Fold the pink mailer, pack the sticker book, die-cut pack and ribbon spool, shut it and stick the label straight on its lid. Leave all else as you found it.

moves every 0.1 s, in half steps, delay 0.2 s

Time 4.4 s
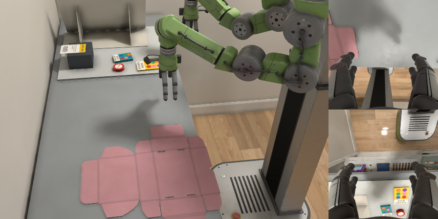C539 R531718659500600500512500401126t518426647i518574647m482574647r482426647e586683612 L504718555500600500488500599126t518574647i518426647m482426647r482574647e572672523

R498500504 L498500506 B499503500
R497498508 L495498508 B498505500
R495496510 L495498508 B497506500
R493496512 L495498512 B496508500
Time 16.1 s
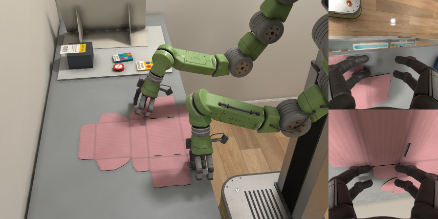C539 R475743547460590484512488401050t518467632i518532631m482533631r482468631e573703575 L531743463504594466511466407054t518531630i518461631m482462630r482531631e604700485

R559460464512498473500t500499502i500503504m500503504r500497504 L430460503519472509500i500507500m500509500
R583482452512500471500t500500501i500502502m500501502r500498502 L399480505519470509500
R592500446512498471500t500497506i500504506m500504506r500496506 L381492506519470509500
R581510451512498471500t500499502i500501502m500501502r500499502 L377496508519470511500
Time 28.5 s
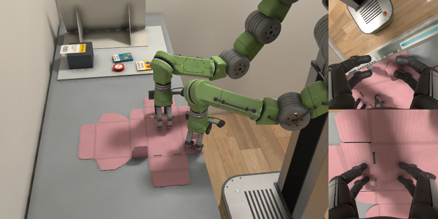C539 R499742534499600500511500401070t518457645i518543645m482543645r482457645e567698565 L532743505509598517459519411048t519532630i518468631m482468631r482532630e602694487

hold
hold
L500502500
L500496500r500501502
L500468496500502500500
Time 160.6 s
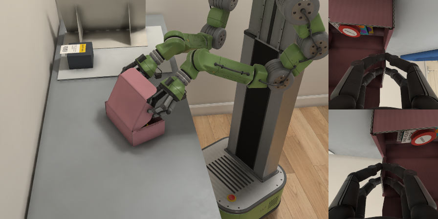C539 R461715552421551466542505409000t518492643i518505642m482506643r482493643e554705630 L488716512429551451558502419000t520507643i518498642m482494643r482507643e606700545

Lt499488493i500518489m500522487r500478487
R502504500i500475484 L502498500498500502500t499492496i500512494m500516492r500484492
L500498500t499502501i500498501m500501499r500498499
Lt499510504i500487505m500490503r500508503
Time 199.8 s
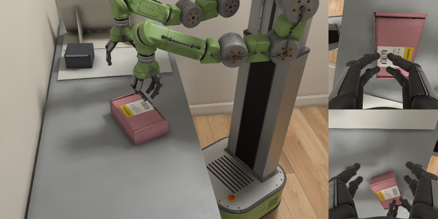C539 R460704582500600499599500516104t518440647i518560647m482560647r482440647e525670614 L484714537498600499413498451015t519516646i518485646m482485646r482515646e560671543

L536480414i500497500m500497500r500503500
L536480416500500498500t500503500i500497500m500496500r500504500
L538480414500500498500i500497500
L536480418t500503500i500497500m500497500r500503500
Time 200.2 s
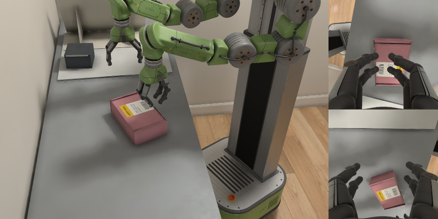C539 R460704582500600500599500516104t518440647i518560647m482560647r482440647e525670614 L491709519498600500413498451022t519519646i518481646m482482646r482519646e564667537

L529484432500500498500t500503500i500497500m500497500r500503500
L521490451
R502500500 L512494475
hold
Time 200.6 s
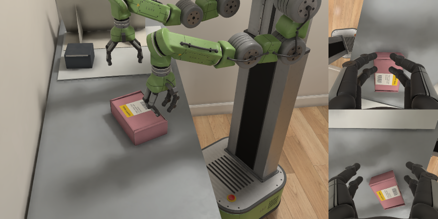C539 R460704582500600500599500516104t518440647i518560647m482560647r482440647e525670614 L498705504499600501413500451029t519522646i518478646m482478646r482522646e567664531

L502498500
hold
hold
hold
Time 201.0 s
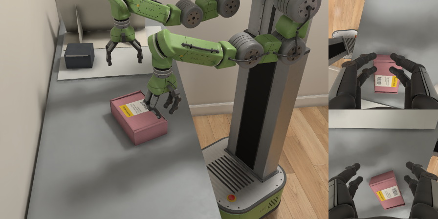C539 R460704582500600500599500516104t518440647i518560647m482560647r482440647e525670614 L498705502500600501413500451030t519523646i518477646m482477646r482523646e568663529

hold
R500500502
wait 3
R483502519t500498500i500502500m500503500r500498500
R459506541500504500500
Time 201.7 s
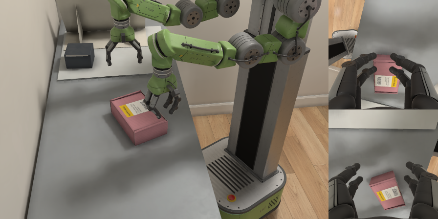C539 R460705582500600500599500516104t518440647i518560647m482560647r482440647e525670614 L498705502500600500413500451030t519523646i518477646m482477646r482523646e568663529

R433510566500506500500t500496500i500504500m500504500r500496500
R416512583500506500500t500498500m500502500r500498500
R410512592t500497500i500504500m500504500r500496500
R410512592502504502500m500502500r500498500
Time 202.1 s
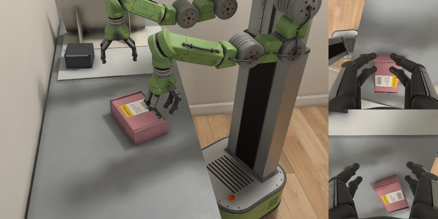C539 R452706590500600500599500514109t518437647i518562647m482563647r482438647e520670615 L498705502500600500413500451030t519523646i518477646m482477646r482523646e568663529

R410512590502506502500t500496500i500504500m500504500r500496500
R410512590500506504500t500498500i500502500m500502500r500498500
R410512590500506504500t500496500i500504500m500504500r500496500
R410512590t500498500i500502500m500502500r500498500
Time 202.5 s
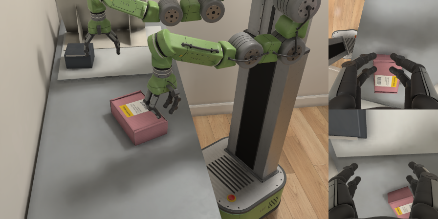C539 R432709609501600500599499510117t518434647i518567647m482566647r482434647e504670620 L498705502500600500413500451030t519523646i518477646m482477646r482523646e568663529

R412512586502504502500t500496500i500504500m500504500r500496500e457492519 Le500480500
R418510581502506502500t500498500i500501500m500502500r500498500
R434506564500506502500t500497500i500503500m500503500r500496500
R453502547500506504500t500498500m500502500
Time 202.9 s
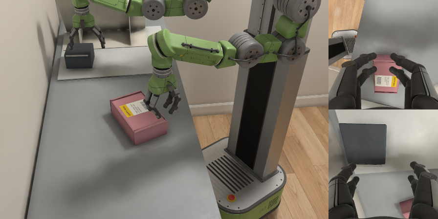C539 R413712627501600500600499507125t518429647i518571647m482571647r482430647e488666627 L498705502500600500413500451030t519523646i518477646m482477646r482523646e568662529

R478502523
hold
R504498498
hold
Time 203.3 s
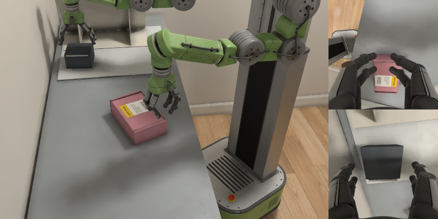C539 R402714638501600500600499503126t518426646i518574647m482574647r482426646e478660632 L498705502500600500413500451030t519523646i518477646m482477646r482523646e568661530

R502500500
R502514498
R502528498
R502536496
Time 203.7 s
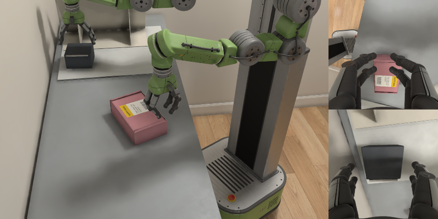C539 R402714638500600500600500503126t518426646i518574647m482574647r482426647e479660632 L498705502500600500413500451030t519523646i518477646m482477646r482523646e568661530

R502536498
R504532498
R504526498t500502500i500498500m500498500r500503500
R504514498t500505501i500494502m500494502r500507502
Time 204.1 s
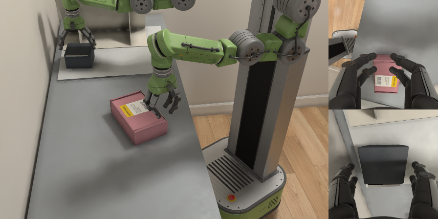C539 R401721637500600500600500503126t518426646i518574647m482574647r482426647e479663632 L498705502500600500413500451030t519523646i518477646m482477646r482523646e568661530

Rt500502500i500499500m500498500r500502500
Rt500503501i500496501m500496501r500504501
Rt500511503i500483504m500483504r500517504
Rt500501500i500499499m500499499r500500499
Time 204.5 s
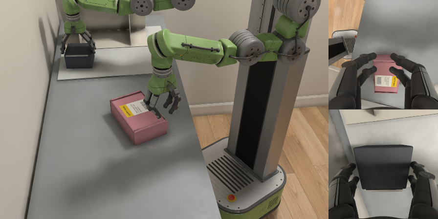C539 R401725637500600500600500503124t518430647i518570648m482570648r482430648e479664632 L498705502500600500413500451030t519523646i518477646m482477646r482523646e568661530

Rt500505501i500491502m500491502r500509502
Rt500511502i500482503m500481503r500520503
Rt500518503i500473504m500473504r500528504
Rt500521503i500467504m500467504r500533503
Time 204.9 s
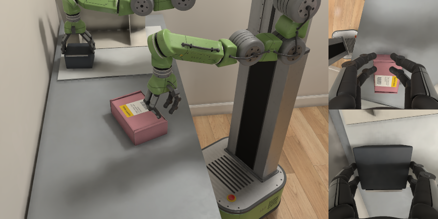C539 R402725637500600500600500503117t518433648i518567648m482567648r482434648e479665632 L498705502500600500413500451030t519523646i518477646m482477646r482523646e568661530

Rt500524503i500461503m500461503r500539502
Rt500529502i500453501m500453501r500547500
Rt500531502i500452501m500452500r500549500
Rm500451500
hold
R504490500
R504484500500502500500
R504482500500518500500
R502482502500536500500
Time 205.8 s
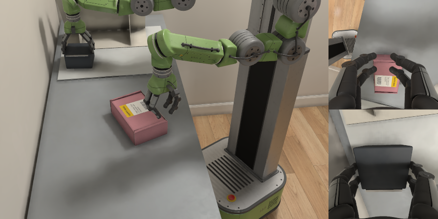C539 R402725637500600500600500503113t518435648i518565649m482565649r482436649e479665632 L498705502500600500413500451030t519523646i518477646m482477646r482523646e568661530

R504482502500546500500
R506482502500548500500
R508482501500550500500
R506482500500550500500
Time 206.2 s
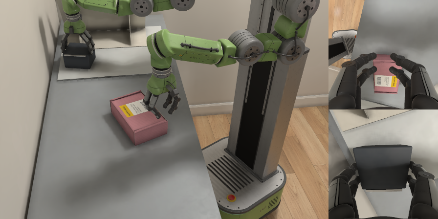C539 R401725637500600500599500484113t518435648i518565649m482565649r482436649e479665632 L498705502500600500413500451030t519523646i518477646m482477646r482523646e568661530

R506484500500548500500
R506484500500548500500
R506482500500548500500
R506484500500548500500
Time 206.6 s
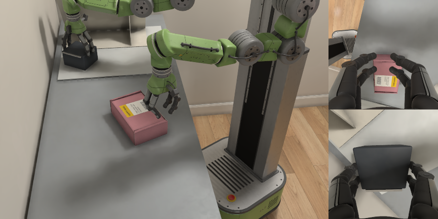C539 R401725638500600500588500452113t518435648i518565649m482565649r482436649e479666632 L498705502500600500413500451030t519523646i518477646m482477646r482523646e569661530

R506484500500548500500
R506484500500548500500
R506484500500548502500
R506484500500548502500
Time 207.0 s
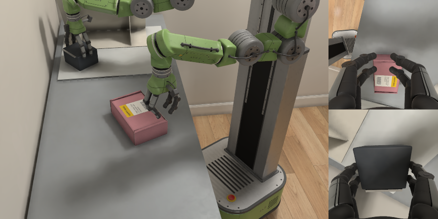C539 R402725638500600500568500426113t518435648i518565649m482565649r482436649e480667632 L498705502500600500413500451030t519523646i518477646m482477646r482523646e569661530

R506484500500548500500
R504484500500548500500
R504484498500546502500
R506484498500544502500t500530502i500454501m500453501r500547500
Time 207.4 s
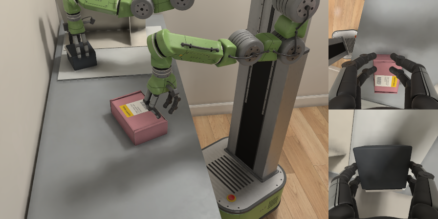C539 R402725639500600500540500408113t518435648i518565649m482565649r482436649e480668632 L498705502500600500413500451030t519523646i518477646m482477646r482523646e569661530

R508490499500528500500t500528502i500456501m500456501r500544500
R506496500500512500500t500520503i500468503m500467503r500533503
R506498500t500507501i500489502m500489502r500511502
Rt500499500i500501500m500501500r500499500
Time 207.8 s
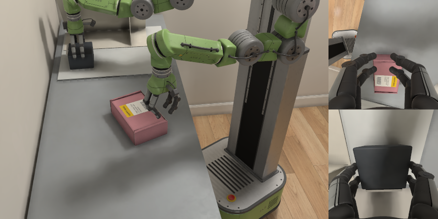C539 R402725639500600500513500401114t518435648i518565649m482565649r482436649e480669632 L498705502500600500413500451030t519523646i518477646m482477646r482523646e569661530

Rt500499500r500499500
R506498498t500499501i500501501m500501501r500499501
hold
Rt500499500m500500501r500499501
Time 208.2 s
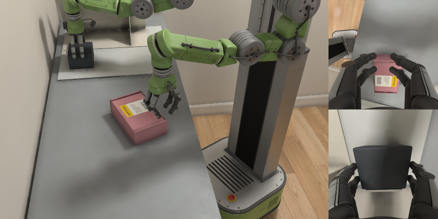C539 R402725639500600500512500401119t518433648i518567648m482567648r482433648e479668632 L498705502500600500413500451030t519523646i518477646m482477646r482523646e568661530

Rt500497499
R504498500t500497500
R504486500t500498500
R504474500
R504478500t500501500
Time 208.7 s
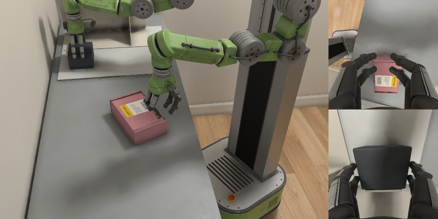C539 R402725639500600500512500401122t518429648i518568649m482568649r482431649e479668632 L498705502500600500413500451030t519523646i518477646m482477646r482523646e568661530

Rt500498499i500502499m500502499r500499499
Ri500504498m500504498r500497498
Rt500497499i500505498m500505498r500496498
Ri500505498r500496498
